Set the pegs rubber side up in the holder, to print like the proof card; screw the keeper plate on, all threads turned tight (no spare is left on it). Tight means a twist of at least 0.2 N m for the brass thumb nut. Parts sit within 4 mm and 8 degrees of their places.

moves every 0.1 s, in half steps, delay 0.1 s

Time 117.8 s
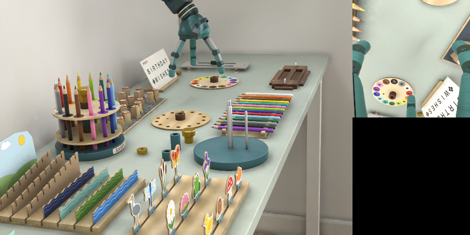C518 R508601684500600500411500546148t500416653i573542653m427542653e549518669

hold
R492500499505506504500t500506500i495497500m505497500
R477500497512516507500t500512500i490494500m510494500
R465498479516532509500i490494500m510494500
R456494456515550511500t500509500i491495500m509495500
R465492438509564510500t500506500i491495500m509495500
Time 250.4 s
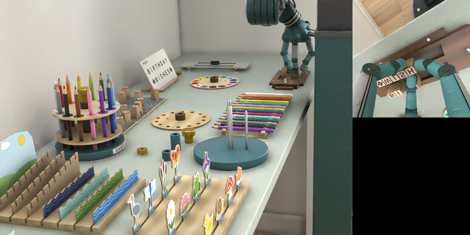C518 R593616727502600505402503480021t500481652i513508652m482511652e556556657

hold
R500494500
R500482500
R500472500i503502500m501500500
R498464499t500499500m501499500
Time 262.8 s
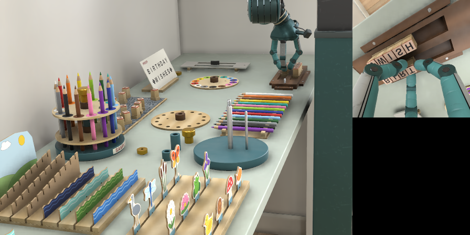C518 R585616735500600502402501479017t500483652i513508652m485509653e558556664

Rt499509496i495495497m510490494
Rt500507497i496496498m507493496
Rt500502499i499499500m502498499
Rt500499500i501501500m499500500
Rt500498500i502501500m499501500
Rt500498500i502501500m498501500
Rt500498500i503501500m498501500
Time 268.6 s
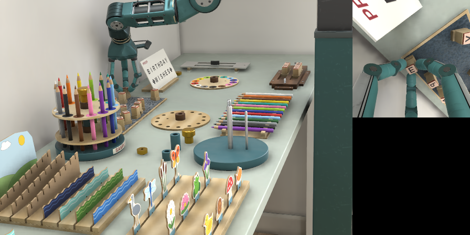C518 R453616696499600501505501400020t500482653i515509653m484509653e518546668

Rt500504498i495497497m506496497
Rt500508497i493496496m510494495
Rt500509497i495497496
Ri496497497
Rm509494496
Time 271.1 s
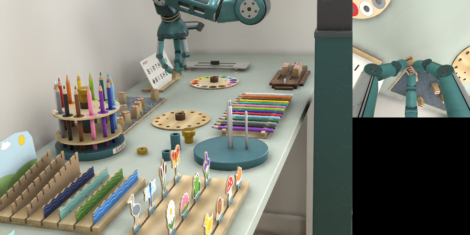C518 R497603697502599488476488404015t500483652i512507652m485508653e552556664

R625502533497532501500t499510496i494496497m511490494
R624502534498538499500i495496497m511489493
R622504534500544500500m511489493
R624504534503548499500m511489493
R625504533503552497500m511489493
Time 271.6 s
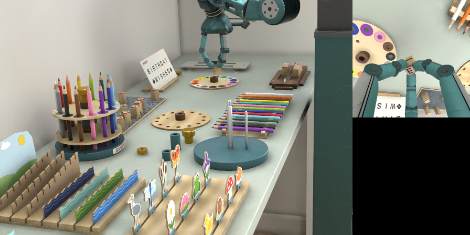C518 R529604705495599484447484417015t500483652i511507651m485508653e567555652

R626504535506554496500t499510495m511489493
R625506539508554497500t499510495i495497498m511489493
R624506541509552495500t499510495i496497498m511489493
R623508543510548496500t499510496i496497498m511489493
R618508540513542495500t499510496i496497498m511489493
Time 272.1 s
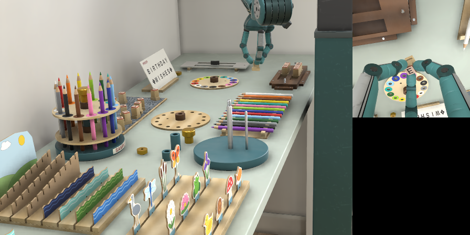C518 R561605714490599492414487450015t500483652i511507652m485508653e560554645

R606506538515534495500t499510496i496497498m510489493
R588506528514526497500t499510495i496497498m510489493
R571506512510520498500t499510495i496497498m510489493
R551504497507516499500t499510495i496497498m510489493
R532502492503510497500t499510495i496497498m510488493
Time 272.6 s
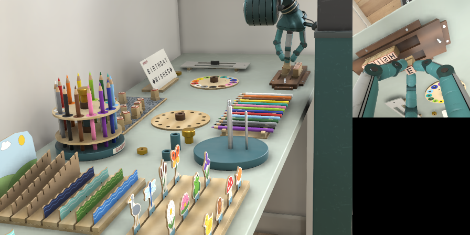C518 R586606721490599505403492476015t500483652i512507652m485508653e554555652

R516508492501506498500t499507497i499499499m508492495
R506524496i499498499m508492495
R501532498m508492495
R498532499i498498499m508491495
R500520500t499508496i498498499m509491495
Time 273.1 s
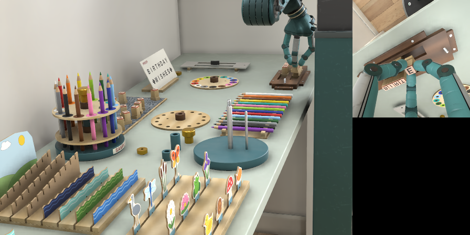C518 R591611719491599507402492481016t500483652i512507652m485509653e553555651

R500510500i498498499m508491495
R500502500i498498499m508491495
Ri498498499m508491495
Ri498498499m508491495
R501498503503498499500i498498499m508491495
R501498507503496497500i498498499m508491495
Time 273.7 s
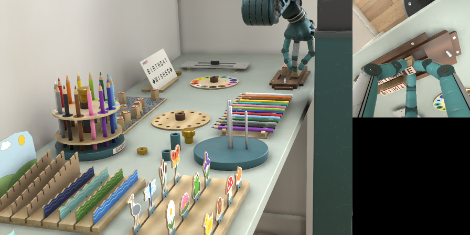C518 R591613720491599507402493481016t500483652i512507652m485509653e553555651

R501500507i498498499m508491495
R501504507503498499500i498498499m508491495
R503506503t499508497i498498499m508491495
R503504499i498498499m508491495
R503502497i498498499m508491495
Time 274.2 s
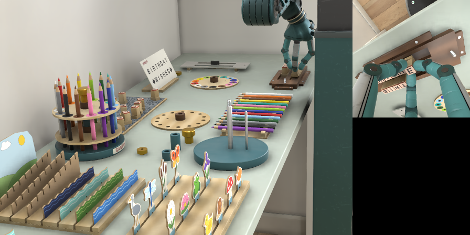C518 R591614721492599509403494478016t500483652i512507652m485509653e553555651

R505502498i498498499m509491495
R503504499499500497500i498498499m509491495
R496506498500502489500i498498499m508491495
R493506501502502486500t499509496i498498499m508491495
R493506506504500484500t499509496i498498499m509491495
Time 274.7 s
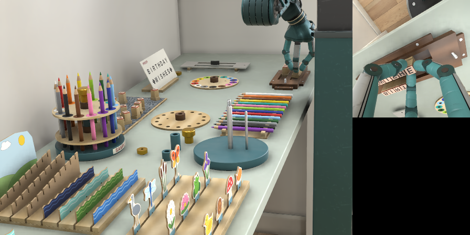C518 R592615721495599509402497479016t500483652i512507652m485509653e553555650

R494506508504500486500t499509496i498498499m509490494
R498506510496500494500i498498499m509491494
R502504512488500502500t499508496i498498499m509490494
R502502510491500505500t499508496i498498499m509491495
Rt499507497i498498499m507492496
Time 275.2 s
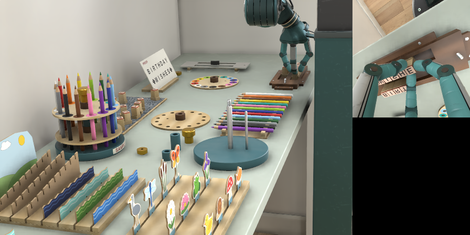C518 R591616722503600507402505479015t500483652i512507652m485508652e555555651

Rt499508497i497497499m508491495
Rt499509496i496497498m510490494
R500500500500500500500t499510496i495496498m511489494
Ri495496497m510489493
Ri496496498m510489494
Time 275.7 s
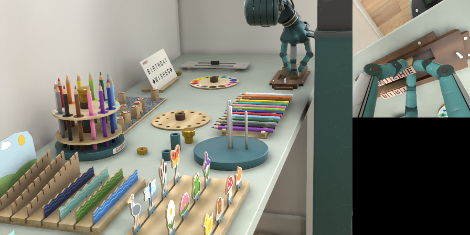C518 R591616722502600506402503479015t500483652i512507652m485508652e555555652

Rt499510495i496496497m510489493
R500500500i496496498m510489494
Ri496497498m510489494
Rt499510495i497497498m510489493
Ri496497498m510489493
Rt499509496i497497498m510491494
Rt500504499i499499500m504495498
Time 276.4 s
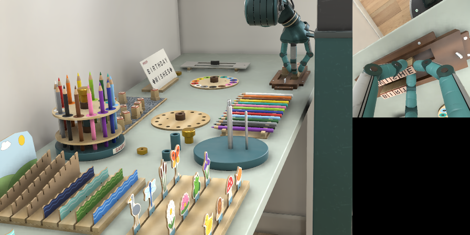C518 R591616722502600506402503479015t500483652i512507652m485508653e555555652

Rt500499500i501500500m500500501
Rm499501500
Rt500498500i502501500m499501500
Ri502501500m498501499
Rt500497500i503502500m498501500
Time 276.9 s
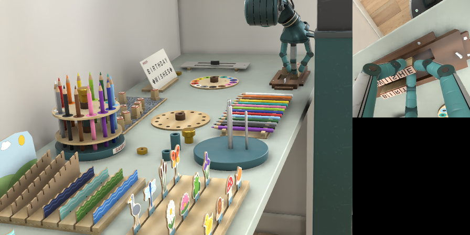C518 R591616722502600506402503479019t500481653i513507652m484509653e555555652

hold
Ri502501500m498501500
Rt500501500i503502500
Rt500501500
R500492500m500500499
R501482503
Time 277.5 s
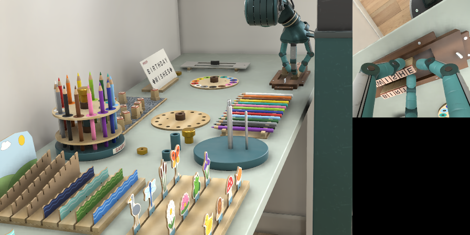C518 R591616722502600506402503479025t500479653i517510652m481511653e555555652

R501472503
R499466502
R489474506500498500500
R475488513500494500500
R452496506496490500500
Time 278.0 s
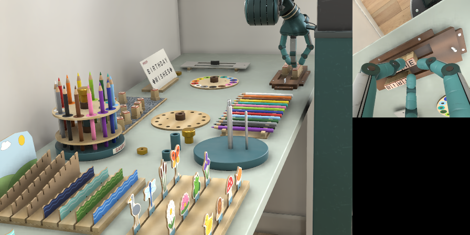C518 R590610723502600506402503478025t500479653i518510652m482511652e555555652

R430498486490490502500
R410498462488488504500
R398496444485484505500
R390496437484476506500
R387498438484470506500
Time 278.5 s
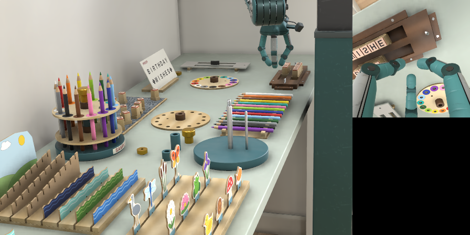C518 R571609718501600498405500468025t500479653i518510652m482511652e559555647

R385500439486464507500
R383500443486460507500
R382502446489458506500
R379502447490456502500
R378502445493456501500
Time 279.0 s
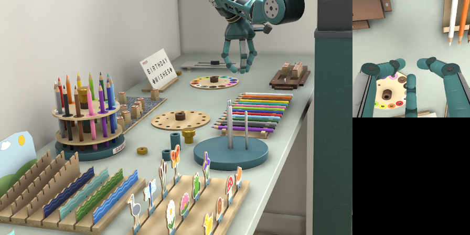C518 R541609702500599486420492440025t500479653i518510652m482511652e569554648

R378502445495458502500
R377504447498462504500
R379504447503462508500
R377504447505466509500
R379504447506472507500
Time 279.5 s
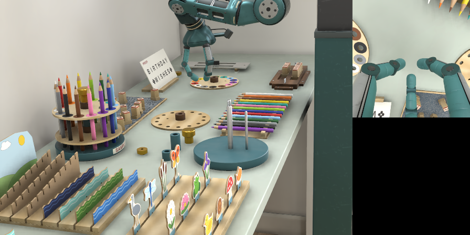C518 R511609688505599486447491415025t500479653i518510652m482511652e561556661

R378504449507480505500
R378506449508484501500
R384506452507484503500
R396504454508484508500
R420504454507484509500
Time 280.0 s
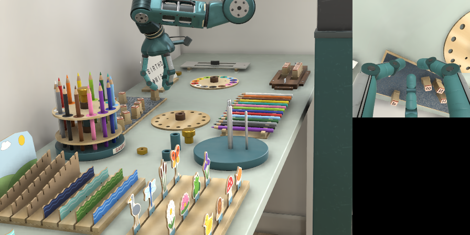C518 R480611675504600494465496406025t500479653i518510652m482511652e537553662

R447504450508484508500
R474504454505486504500
R491502464
R500502478500496500500
hold
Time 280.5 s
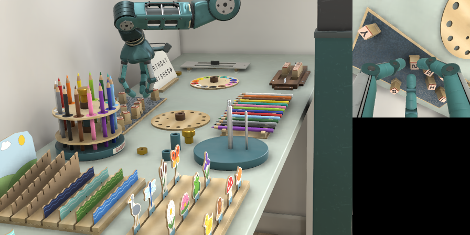C518 R467612663500600500477500403025t500479653i518510652m482511652e528550657

hold
R500500500
Rt500498500i501501501m499501501
R500508500
R497518501i501501500
R497520501
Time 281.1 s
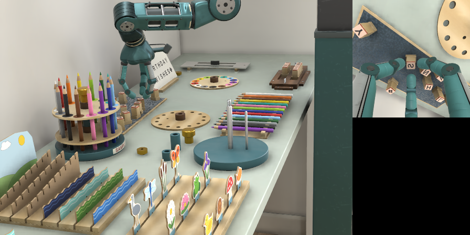C518 R467613662500600500478500403027t500478653i519511653m481511653e528550657

R498516499
R498510499
hold
hold
Rt500501500i499500500m502499500
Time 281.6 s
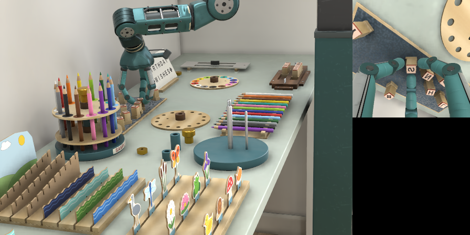C518 R466616662500600500478500403028t500477653i519511652m481511653e527550656

Rt500505500i496498500m505497500
hold
Rt500505500i496498500m505497500
Rt500505500i496498500m505497500
Rt500500499i500500499m505497500
Rt500500499i500500499m506497499
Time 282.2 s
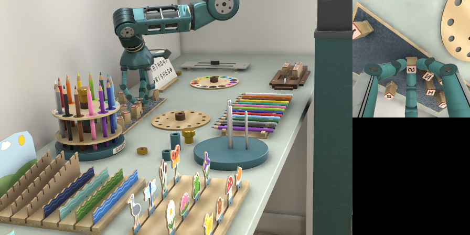C518 R466616662500600500478500403019t500482653i516509653m486508653e527550656

Rt500505498i495497498m505497497
Rt500509497i490494496m506496496
Rt500512496i487492494m508496495
Rt500510496i487492494
Ri488492494
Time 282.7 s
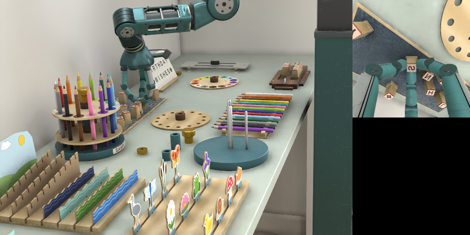C518 R466616662500600500478500403014t500483653i516509652m490506652e527550656

Ri489492494
Ri489492494
Ri489492494
Ri489492494
R500490500i489492494
R500474500i489491494
R502458501i489491494
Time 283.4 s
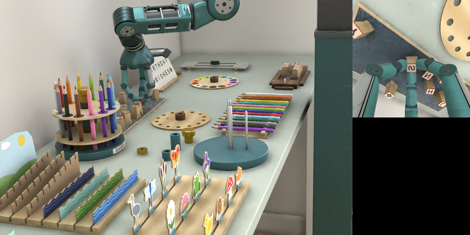C518 R466615662500600500478500403014t500484653i515509652m490506652e527550656

R502448501i489491494
R498460510498508504500i489491494
R492482525497520507500i489491494
R492496540491536516500i490491494m507497496
R493498549487550525500i490490494
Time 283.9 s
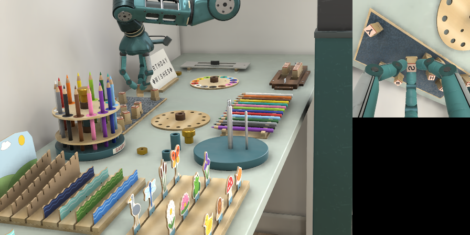C518 R466606665496600498468497405014t500484653i515509652m490506652e528550658

R520498550482560534500i490490494
R557498545479568541500t501510496i490490494m506497497
R597498538477574540500t501510496i490490494m506497497
R620496530474578532500t501510496i490490494m506497497
R617496531472582525500i490490494m506497497
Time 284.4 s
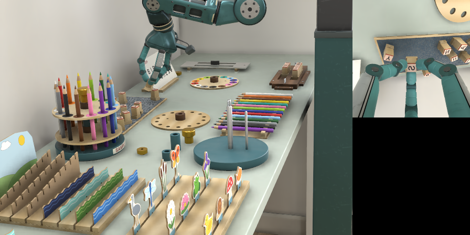C518 R478605677462592493427465441014t500484653i515509652m490506652e548555663

R599498537474586520500t501510495i490490493m505497497
R575500538472588514500t501510495i490490493
R558500537469588511500t501510495i490490493m505498497
R548500542467586512500t501510495i490490494m505498497
R541500547466586514500t501510495i490490494
